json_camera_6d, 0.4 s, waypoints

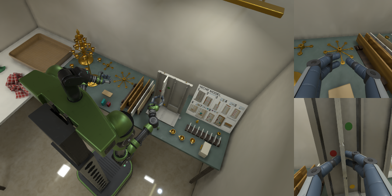R 114 -5 1524, 54 -70 47, 84 48 -26, 6, tips 0 -12 145, 12 11 146, -12 11 146. L -337 -174 1665, 59 -18 79, 69 61 -38, 13, tips 0 15 146, 12 -14 146, -12 -14 146. Base. Camera 2276, 6 -56 -83
{"right": {"position": [0.114, -0.005, 1.524], "rotation": [0.045, -0.532, -0.846, 0.838, 0.481, -0.257], "gripper": 0.006, "thumb": [0.000, -0.012, 0.145], "index": [0.012, 0.011, 0.146], "middle": [-0.012, 0.011, 0.146]}, "left": {"position": [-0.337, -0.174, 1.665], "rotation": [0.411, -0.774, -0.481, 0.695, 0.608, -0.385], "gripper": 0.013, "thumb": [0.000, 0.015, 0.146], "index": [0.012, -0.014, 0.146], "middle": [-0.012, -0.014, 0.146]}, "base": [0.000, 0.000, 0.000]}

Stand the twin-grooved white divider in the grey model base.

{"right": {"position": [0.110, 0.004, 1.518], "rotation": [0.039, -0.519, -0.854, 0.838, 0.483, -0.255], "gripper": 0.022, "thumb": [0.000, -0.021, 0.145], "index": [0.012, 0.019, 0.146], "middle": [-0.012, 0.019, 0.146]}, "left": {"position": [-0.337, -0.174, 1.666], "rotation": [0.411, -0.774, -0.481, 0.695, 0.608, -0.385], "gripper": 0.013, "thumb": [0.000, 0.015, 0.146], "index": [0.012, -0.015, 0.146], "middle": [-0.012, -0.015, 0.146]}, "base": [0.000, 0.000, 0.000]}
